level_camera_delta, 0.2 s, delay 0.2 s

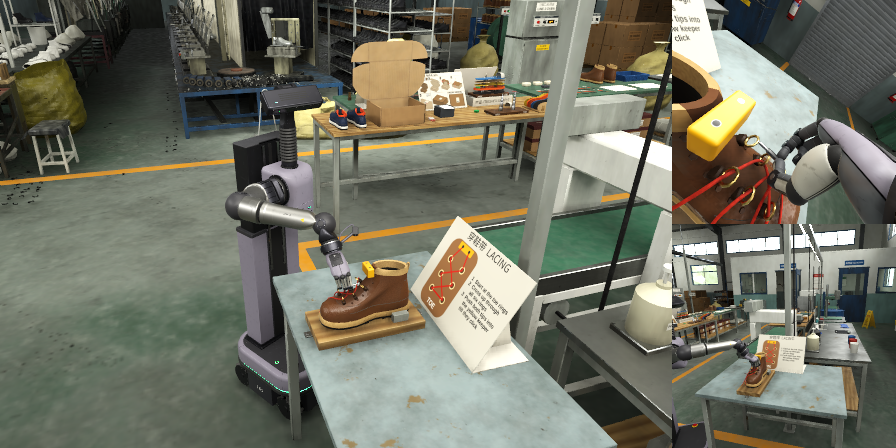R 33 813 1224, 24 97 7, 17 2 -98, 0, tips 15 32 91, 16 44 91, 6 37 57, -8 35 52. Base. Camera 968, 0 44 90, 100 1 0

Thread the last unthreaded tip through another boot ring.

R497507493499484491500t501502499i500498499m500500500r500500500 B500500500
